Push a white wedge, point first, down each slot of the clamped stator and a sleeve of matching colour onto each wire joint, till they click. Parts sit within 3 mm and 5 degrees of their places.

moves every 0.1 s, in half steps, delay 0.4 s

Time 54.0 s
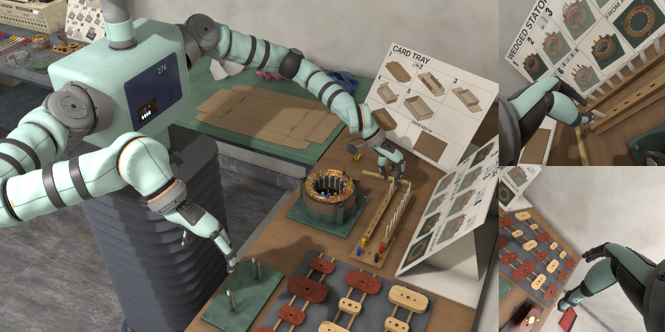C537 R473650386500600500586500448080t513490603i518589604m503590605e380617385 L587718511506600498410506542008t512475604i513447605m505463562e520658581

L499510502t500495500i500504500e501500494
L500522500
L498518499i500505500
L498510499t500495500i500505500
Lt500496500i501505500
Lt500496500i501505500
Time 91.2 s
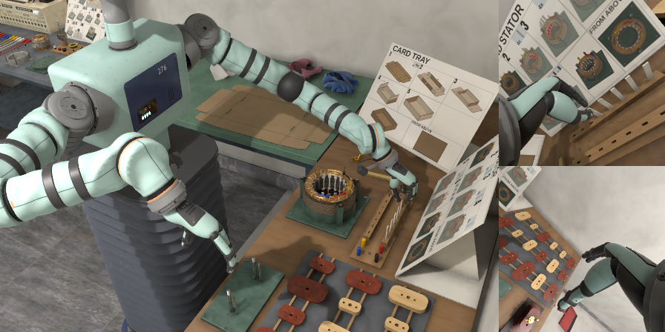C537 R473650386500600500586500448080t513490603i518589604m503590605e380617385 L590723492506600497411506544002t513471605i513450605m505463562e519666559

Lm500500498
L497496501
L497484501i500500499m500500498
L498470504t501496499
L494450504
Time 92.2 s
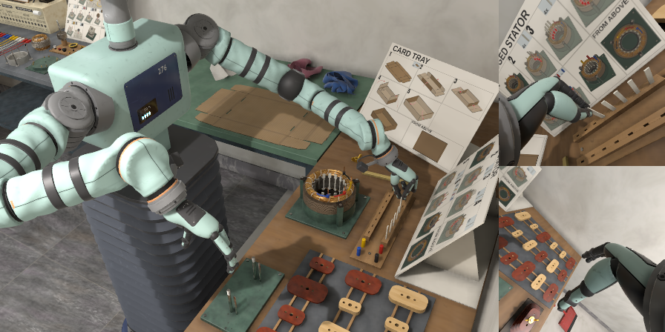C537 R473650386500600500586500448080t513490603i518589604m503590605e380617385 L590718492506600497411506544000t512469605i514457605m505463560e519665561

L413448525499516502500
L409460530501518503500
L404474534501518503500
L404490539501518503500
L408512543501518503500
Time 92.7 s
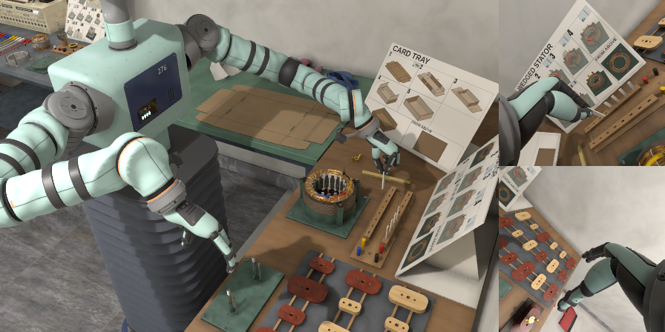C537 R473650386500600500586500448080t513490603i518589604m503590605e380617385 L577699496507600497414508551000t513468605i514457605m505463560e519662577

L416530547501518503500
L435542543501518503500
L454548537501516503500
L470540527501512503500
L485528517499510502500
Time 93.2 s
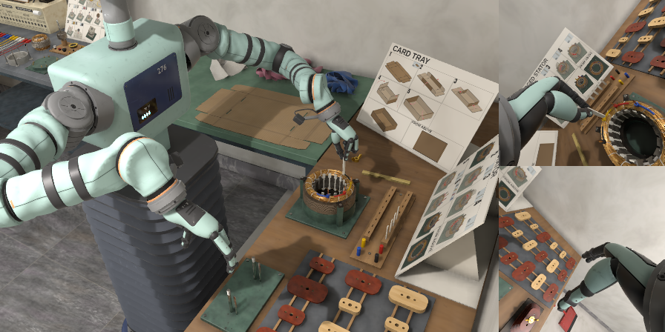C537 R473650386500600500586500448080t513490603i518589604m503590605e380617385 L551692504507600496424508564000t513468605i514457605m505463560e513660595

L494514508
hold
hold
hold
L498496504502498501500
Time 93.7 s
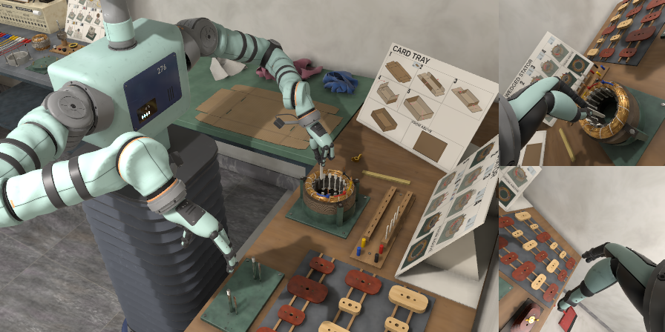C537 R473650386500600500586500448080t513490603i518589604m503590605e380617385 L538704514505600495434507575000t513468605i514457605m505463560e504661607

L496494507503496504500
L495496509
L495500509500498500500
L494502508
L495502506
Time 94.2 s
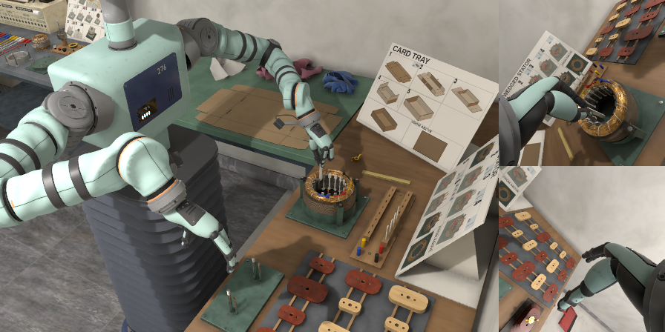C537 R473650386500600500586500448080t513490603i518589604m503590605e380617385 L537704515504600496434506575000t513468605i514457605m505463560e504661607

L495504506
L495504506
L496504503
L500506500
L501506498
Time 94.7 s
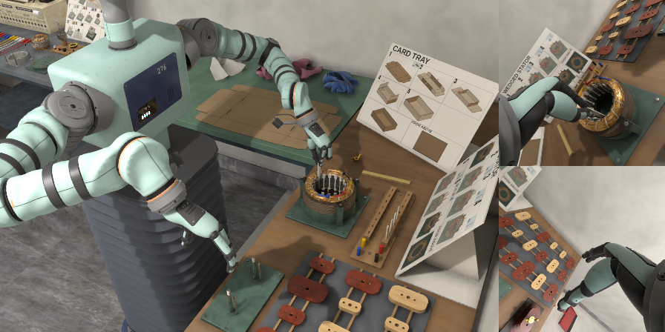C537 R473650386500600500586500448080t513490603i518589604m503590605e380617385 L536705517503600496433505574000t513468605i514457605m505463560e503660608

hold
hold
L500510500i500499500m500500499
L500522500t501498499
L499524502t500501500m500500501
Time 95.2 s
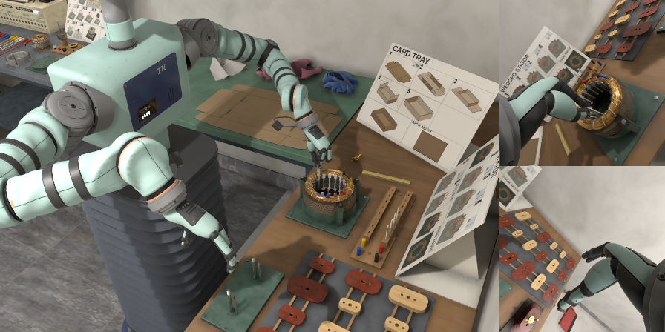C537 R473650386500600500586500448080t513490603i518589604m503590605e380617385 L536707517503600496432505574000t513468605i514457605m505463560e502661608

L497520501m500500501
L497510501t500502500i500497501
L499500502t500502500i499496501
L500486500t500504500i499494501
L504472497t500506500i498490500m500500501
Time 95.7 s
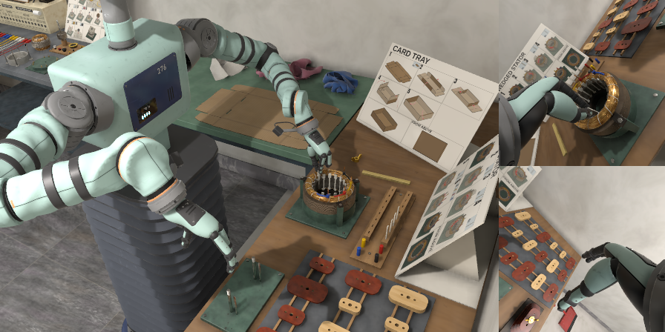C537 R473650386500600500586500448080t513490603i518589604m503590605e380617385 L536712516503600496433505574000t513469605i514457605m505463559e501664607

L517460484500496500500t500503500i499490500
L534456468500494500500i499494499m500500502
L556464457500490500500i500497499
L574476448500486500500
L583490448499484497500
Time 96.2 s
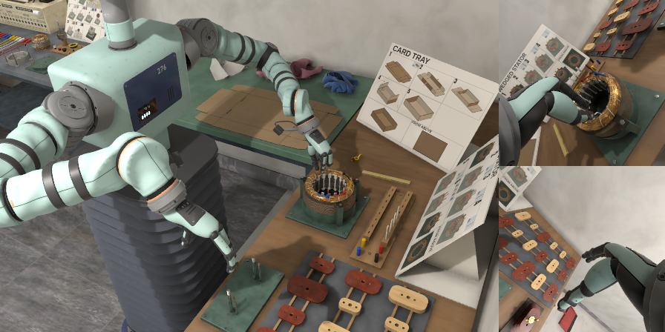C537 R473650386500600500586500448080t513490603i518589604m503590605e380617385 L537709516503600496432505573005t512474605i513451606m505463561e502663607

L586504450499484497500
L584514453499484497500
L584522455499482497500
L583530457499482497500
L579536459500484496500
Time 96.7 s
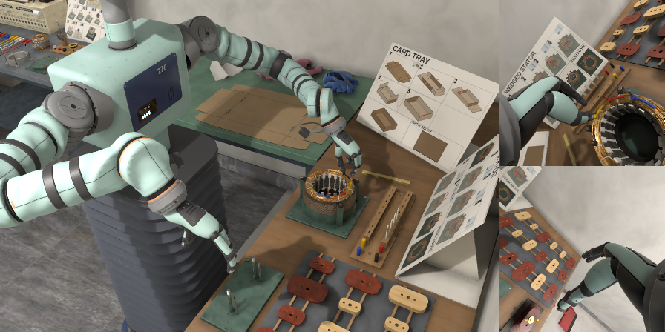C537 R473650386500600500586500448080t513490603i518589604m503590605e380617385 L556704502503600497424505565007t512475605i513447605m505463562e512664592

L568538467500484496500
L553538475498484495500
L534534486497488496500
L516526495499492497500
L504512500
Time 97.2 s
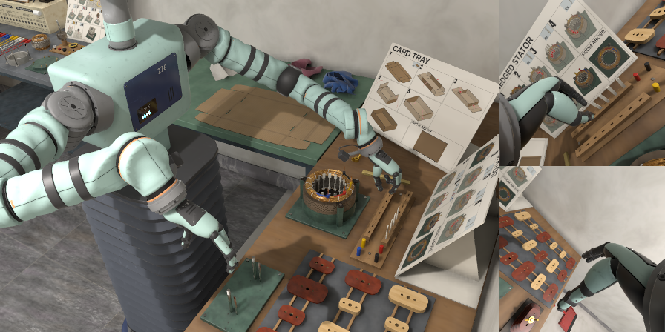C537 R473650386500600500586500448080t513490603i518589604m503590605e380617385 L579712490504600497415505552007t512475605i513447605m505463562e518666569

L501502503
hold
hold
L499510502t500495499i500502500
L500520500500498500500t500493499i500504500
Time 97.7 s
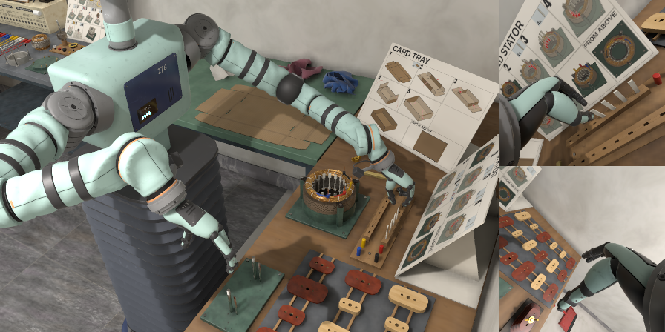C537 R473650386500600500586500448080t513490603i518589604m503590605e380616385 L586719487506600497411506545007t512475605i513447605m505463562e518666557

L500516500i500504500
L499508502t500496500i500505500
L498504504t500497500i500505500
Lt500497500i501505500
Lt500496500i501505500
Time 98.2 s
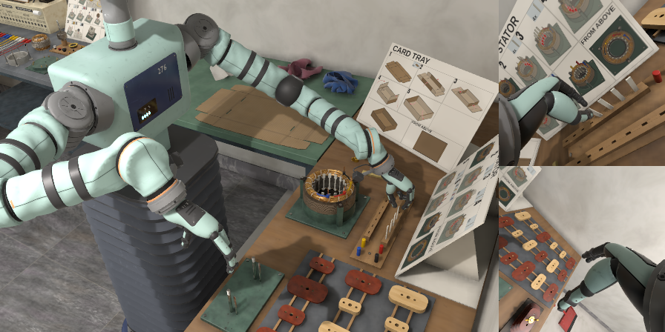C537 R473650386500600500586500448080t513490603i518589604m503590605e380617385 L587722486506600497411506544003t513471604i513448605m505463562e518667556

Lt500499500
Lt500499499i500503498m500501499
L499496502i500502498m500500498
L499486502t500495499i500504499
L496470503m500500498
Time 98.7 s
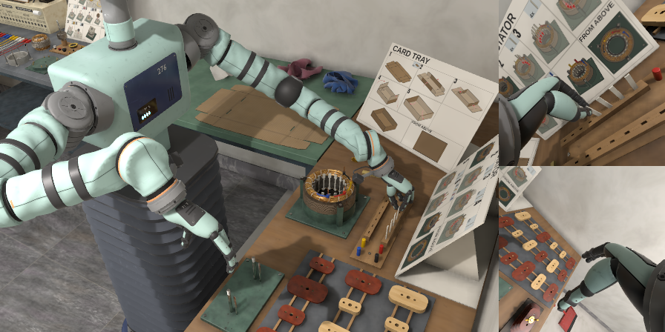C537 R473650386500600500586500448080t513490603i518589604m503590605e380617385 L587724487506600497410506544000t513467604i514454606m505463562e517667555

L491454504
L481440511
L460436520
L443438529e499498560
L431442534
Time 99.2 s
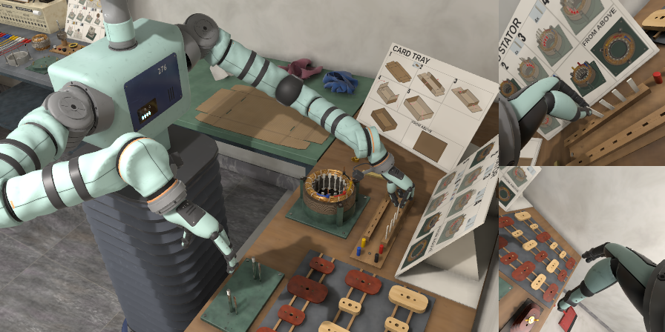C537 R473650386500600500586500448080t513490603i518589604m503590605e380617385 L586720487506600497410506544000t512466605i514455606m505463560e518667556

L425448536
L423456537
L420464538
L418474541
L417482543
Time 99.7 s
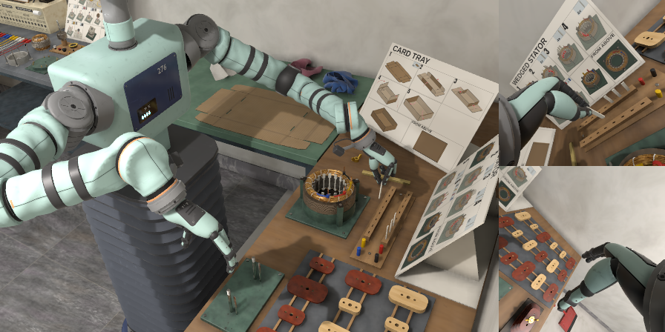C537 R473650386500600500586500448080t513490603i518589604m503590605e380616385 L572703493507600497411507544000t512466605i514455606m505463560e517667571

L415496544
L417512543
L432524537
L447534529e471510535
L465532520
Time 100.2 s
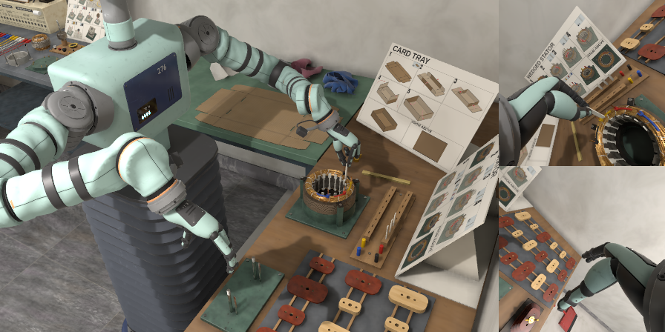C537 R473650386500600500586500448080t513490603i518589604m503590605e380617385 L553696503507600497411508544000t512466605i514455606m505463560e511669586

L480522512
L490512506t502496499m500500499
L496502503
hold
hold
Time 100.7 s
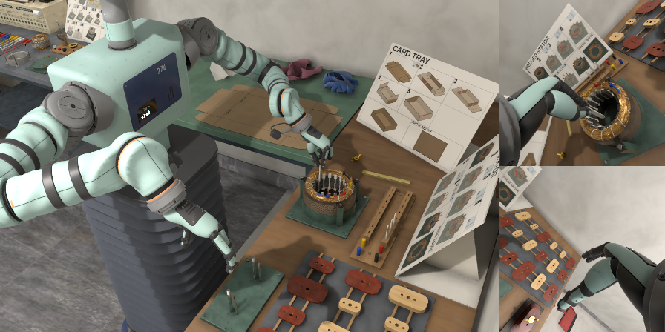C537 R473650386500600500586500448080t513490603i518589604m503590605e380617385 L536703512506600497410507544000t512466605i514455606m505463560e503672596

L496496503498502499500
L493494505496502498500
L491496509496502495500
L491500509
L492502507
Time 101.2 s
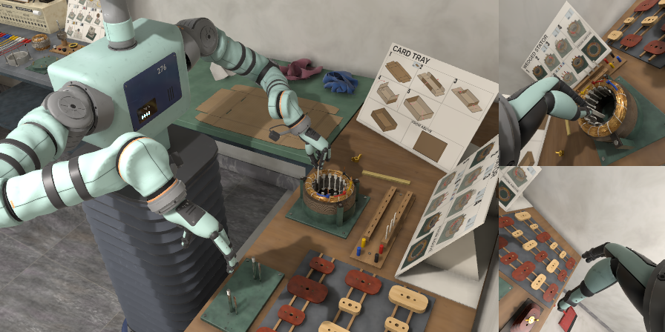C537 R473650386500600500586500448080t513490603i518589604m503590605e380617385 L535704512506600497411507544000t513467605i514456606m505463559e502673597

L492504507
L493504505
L494502504
L494504504
L499506502
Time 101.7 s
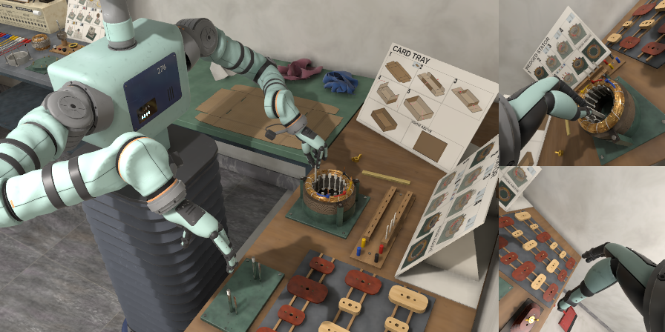C537 R473650386500600500586500448080t513490603i518589604m503590605e380617385 L533705513508600495411510545000t513467605i514456606m505463559e500672600

L503506499
hold
hold
L499498502
hold
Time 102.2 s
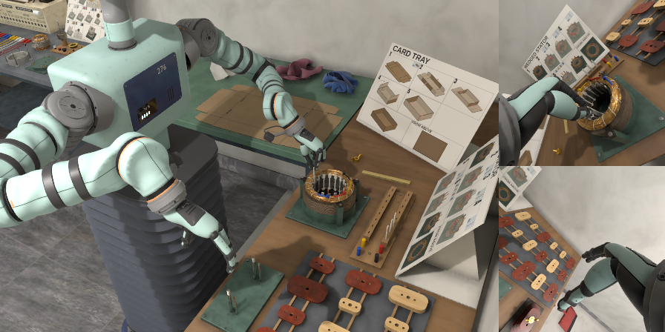C537 R473650386500600500586500448080t513490603i518589604m503590605e380617385 L532707514508600495411509545000t513467605i514456606m505463559e498673601

Lt500496499i501503499
L499508502t500498500i500501500
L499520502t500501500i500499500
L499522502
L499520502t500502499i499497500
L499514502t500502500i499496501
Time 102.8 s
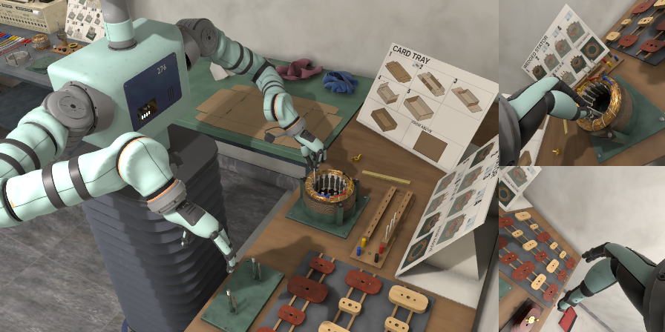C537 R473650386500600500586500448080t513490603i518589604m503590605e380617385 L532707514508600495411509545000t513467605i514456606m505463559e498673601

L497502501t500505500i499493500
L497488501t500507500i499487499m500500502
L501474498t500505500i499492499m500500503
L520470488i500496498
L542472474m500500502
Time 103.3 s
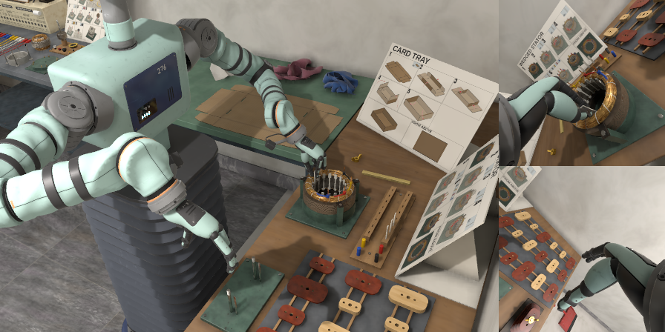C537 R473650386500600500586500448080t513490603i518589604m503590605e380617385 L533713514508600495411509545000t513469605i514454606m505463559e497675601

L561480459
L576490451502498501500e548490441
L581498447
L581504447500500500500t500500499
L581508447
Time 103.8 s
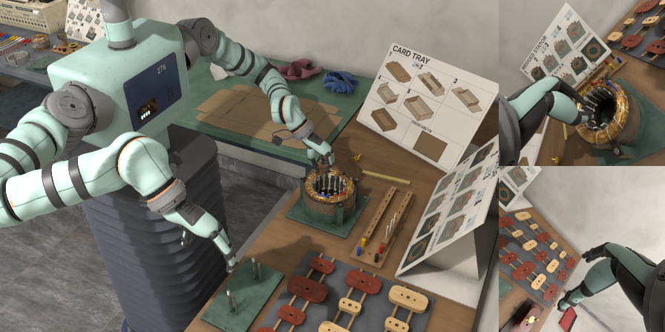C537 R473650386500600500586500448080t513490603i518589604m503590605e380617385 L539707509508600495411509545007t513475605i513447605m505463562e501674597

L580512449
L578518448500500500500
L578522448
L569526457
L556530466
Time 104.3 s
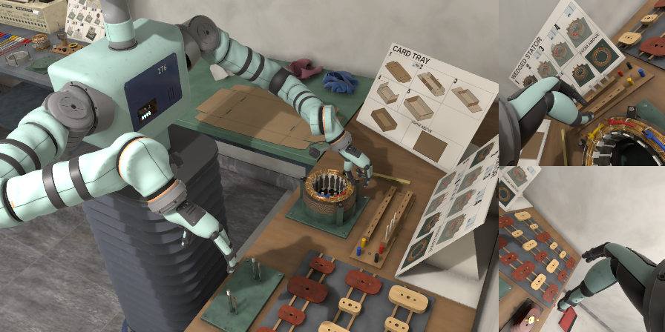C537 R473650386500600500586500448080t513490603i518589604m503590605e380617385 L562709494506600496411507545007t513475604i513447605m505463562e512671579

L537526476501498498500
L519522489
L508512497
hold
hold
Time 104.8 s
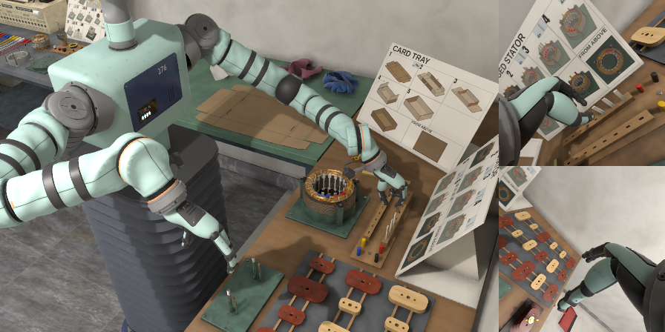C537 R473650386500600500586500448080t513490603i518589604m503590605e380617385 L581717482505600497411506545007t513475604i513447605m505463562e518667558

hold
L499510502t500497500i500503500
L501522503t500496500
L501518503i500503500
L499510502t500497500i500504500
Lt500497500
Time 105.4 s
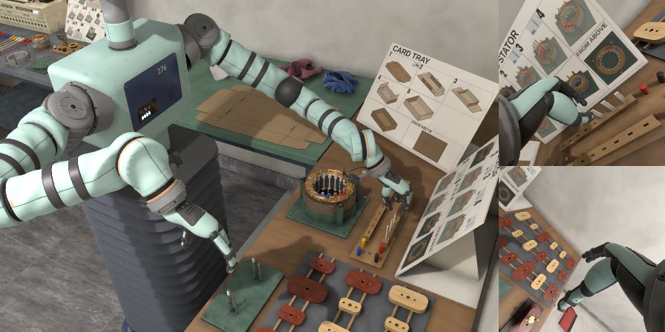C537 R473650386500600500586500448080t513490603i518589604m503590605e380617385 L583719480506600497410506544007t513475604i513447605m505463562e518667553

Lt500497500i501504500
Lt500497500i501504500
Lt500497500i501504500
Lt499497500i500504500
Lt500496500
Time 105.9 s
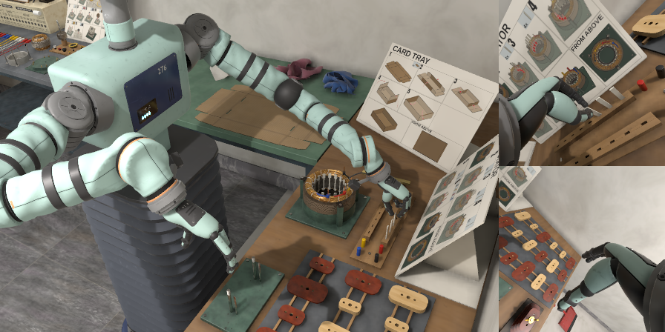C537 R473650386500600500586500448080t513490603i518589604m503590605e380617385 L583724480506600497410506544000t513470604i513452605m505463562e517668552

L497486501t500498499i500502499
L496472503m500500498
L492454507e510488521
L484440514i500503499m500500498e510488532
L467436526500498500500m500500498e504496549
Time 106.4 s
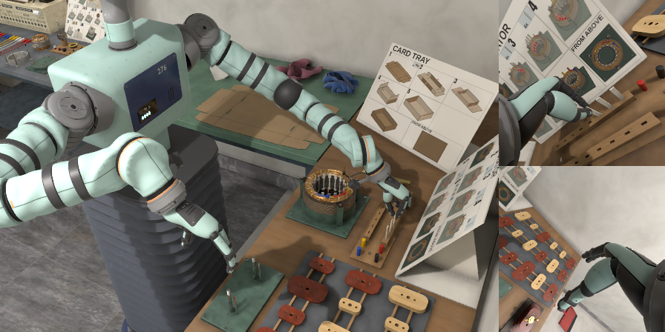C537 R473650386500600500586500448080t513490603i518589604m503590605e380617385 L583724480506600497410506544000t513467605i514455606m505463562e517668552

L449438539500494500500
L437442544499488502500
L432448546499484502500
L431456548502484501500
L428462549502482501500
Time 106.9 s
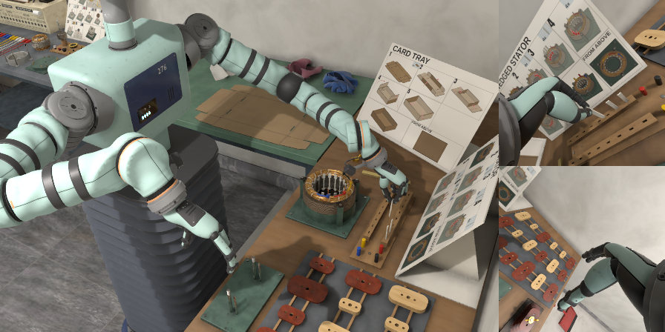C537 R473650386500600500586500448080t513490603i518589604m503590605e380616385 L579711483506600497410507543000t513468604i514456605m505463560e518666560

L424472549502482501500
L419482549501482503500e472522533
L417494548501482503500
L419510544502482501500
L431524534502482501500
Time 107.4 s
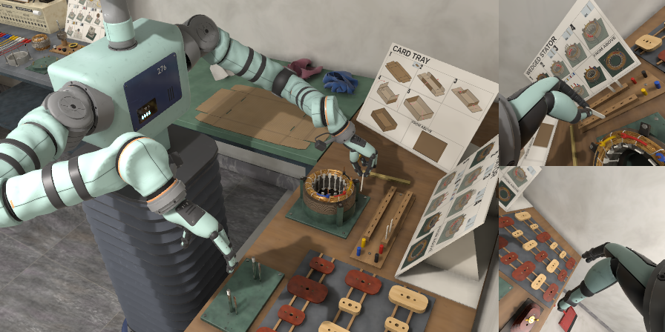C537 R473650386500600500586500448080t513490603i518589604m503590605e380617385 L560698496507600497405508530000t513468604i514456605m505463559e514670575

L446532522502484501500
L464532513502486501500
L478524507502490501500
L489512503
hold
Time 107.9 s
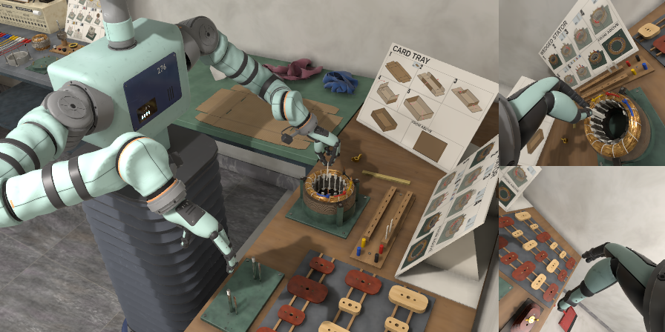C537 R473650386500600500586500448080t513490603i518589604m503590605e380617385 L539699507507600498401507514000t513468604i514456605m505463559e503679582

L498498504
hold
hold
hold
L497498501499500497500
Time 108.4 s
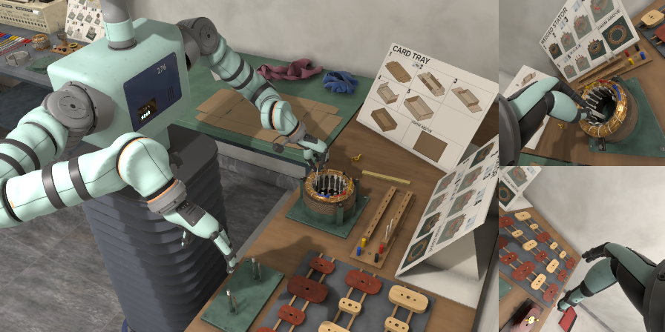C537 R473650386500600500586500448080t513490603i518589604m503590605e380617385 L534704509507600500400507507000t513468604i514456605m505463559e498684582

L492496503498502495500
L489496503498504495500
L489500503e504496506
L491504504501500498500
L492504503
L492504503
L494504504
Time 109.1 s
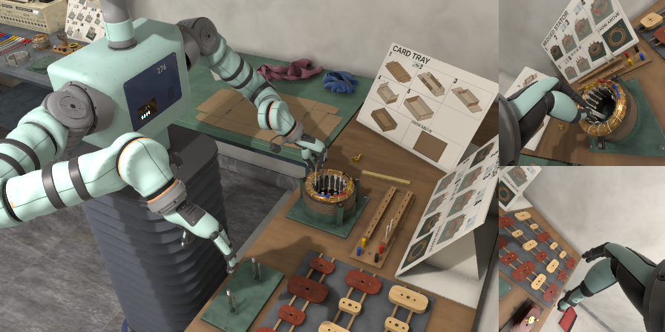C537 R473650386500600500586500448080t513490603i518589604m503590605e380617385 L533704509510600499401510508000t513468604i514456605m505463559e497684584

L496504503
L501506503
L504506502
hold
hold
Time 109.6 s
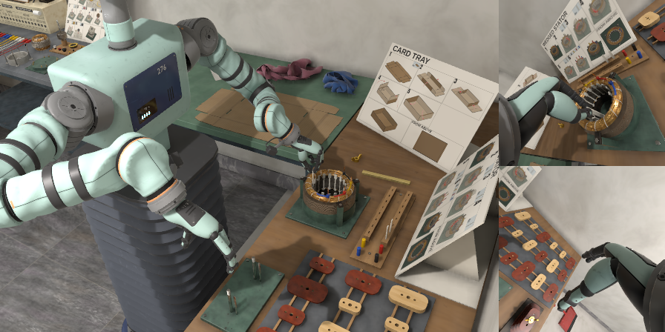C537 R473650386500600500586500448080t513490603i518589604m503590605e380617385 L531706509510599499401510509000t513468604i514456605m505463559e497684584

L499508502i500501500
L499520502t500499500
L499524502t500501500i500500499
L499520502i500499500
L502510501t500502500i500498500
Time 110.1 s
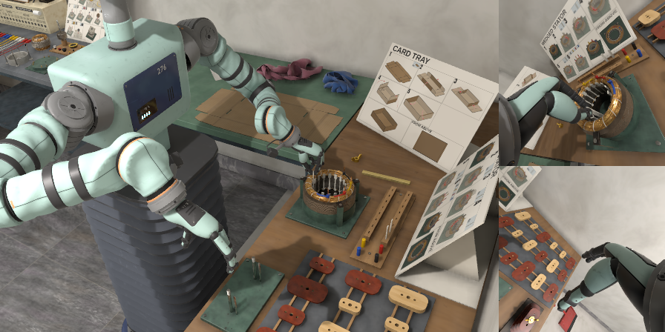C537 R473650386500600500586500448080t513490603i518589604m503590605e380617385 L531707509510599499401510508000t513468604i514456605m505463559e497684585

L504500500t500503500i500497500
L506484501t500505500i499495500e510492498
L509472500t500505500i499493500m500500502
L524462492500504500500
L543458482499506502500t500501500
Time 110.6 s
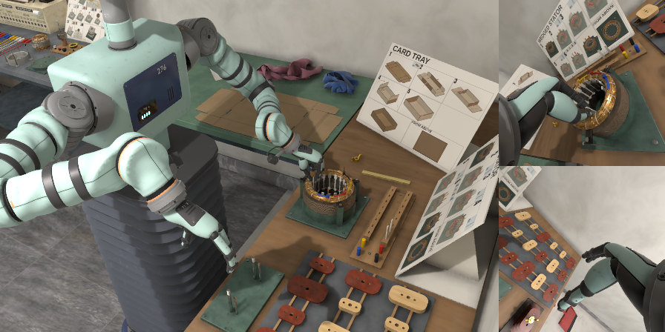C537 R473650386500600500586500448080t513490603i518589604m503590605e380617385 L531713509510599499401510509000t513469604i514455605m505463559e496683586

L562464467499510502500m500500502
L576476453500514500500e557460464
L582492445500516500500e554458460
L582504441499518502500e544462453
L577512441499518502500e537468449
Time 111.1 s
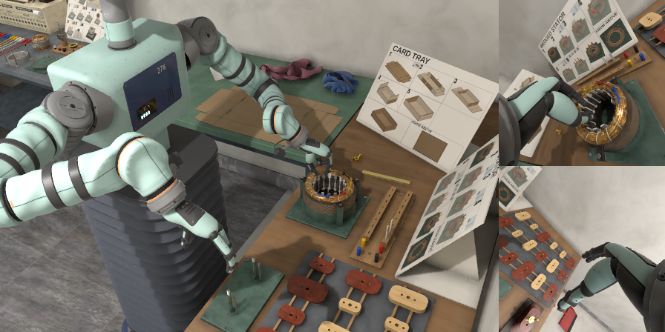C537 R473650386500600500586500448080t513490603i518589604m503590605e380617385 L538706507510600499401510511006t512474604i513448605m505463561e501680583

L573520441498518499500e530472446
L570530442498518499500
L568534442497516501500
L559538451497516501500t500501500
L546538463498516499500
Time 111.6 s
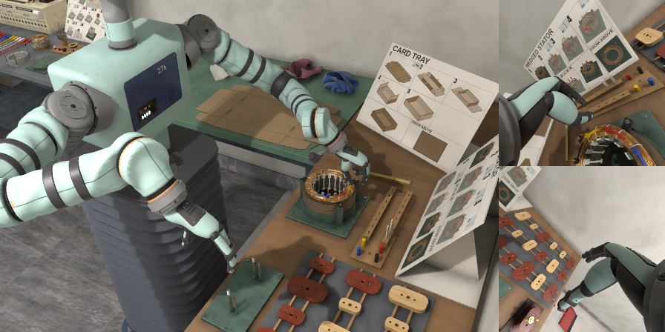C537 R473650386500600500586500448080t513490603i518589604m503590605e380617385 L558705493508600499403508524006t513474604i513447605m505463562e515670570

L527534478498514499500
L512526490499510497500
L504512497
hold
hold
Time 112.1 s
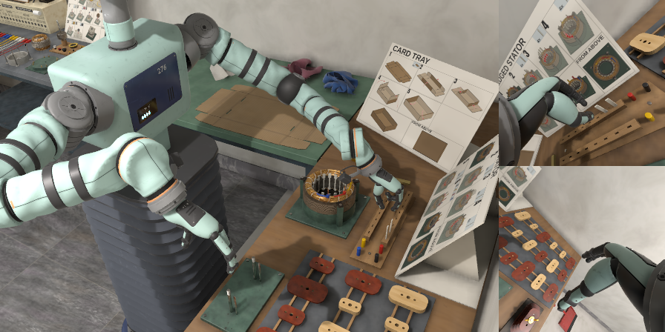C537 R473650386500600500586500448080t513490603i518589604m503590605e380616385 L577716476505600498409506540007t512474604i513447605m505463562e519665553

L499498502
hold
L499500502t500498500i500502500
L499510502t500496500i500505500
L499518502499500502500
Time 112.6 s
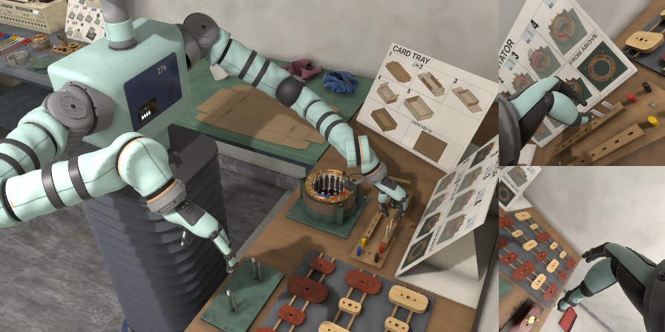C537 R473650386500600500586500448080t513490603i518589604m503590605e380616385 L579719475506600497411507544007t512475604i513447605m505463562e518665550

L499516502t500496500i501505500
L499510502t500496500i501505500
Li501505500
Lt500496500i500505499
Lt500496500
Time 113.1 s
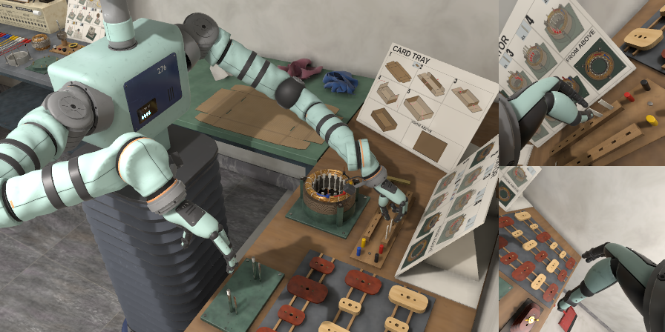C537 R473650386500600500586500448080t513490603i518589604m503590605e380616385 L579723474505600497411506544002t513472604i513451605m505463562e518665549

Lt500499500i500501500
Lt500498499i500503499m500500499
Lm500500498
L499490502t501497499i501505498
L499480502i501503499m500500498
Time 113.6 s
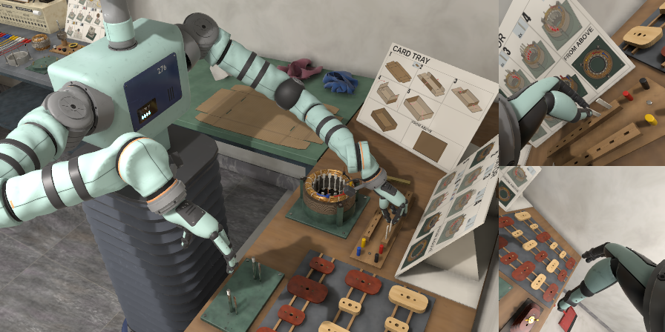C537 R473650386500600500586500448080t513490603i518589604m503590605e380616385 L579724474506600497411506544000t513468605i514456605m505463562e517666548

L498468504
L496458507500502500500t500497499
L488450514500512500500
L481446524500524500500e517480554
L475450532500542500500
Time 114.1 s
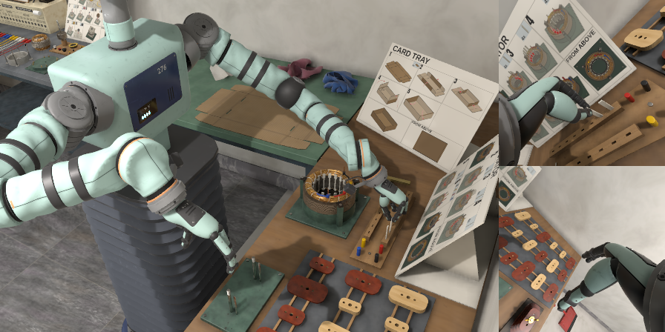C537 R473650386500600500586500448080t513490603i518589604m503590605e380616385 L579721474506600497411507544000t513468604i514457605m506463560e518665549

L470454536500556500500
L467458539499560502500
L465460538501562503500
L463462537501564503500
L462464539499562502500
